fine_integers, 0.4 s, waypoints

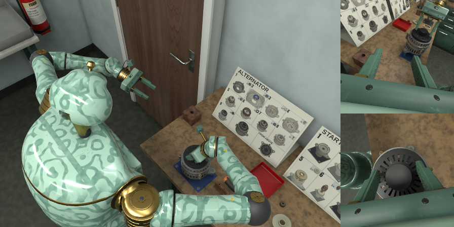R 397 -89 173, 0 51 -86, 100 1 0, 68. L 415 238 274, 35 -87 -36, -93 -37 0, 56. Base. Camera -71 -521 1283, 38 47 -80, 76 -65 -3
39747,-8879,17274,-19088,-19280,-5314,6840,41498,23772,27352,17964,-12228,12346,5599,0,0,0

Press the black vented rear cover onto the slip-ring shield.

39771,-9684,18297,-19083,-19275,-5313,6840,41474,23796,27354,17960,-12227,12348,5599,0,-12,-3
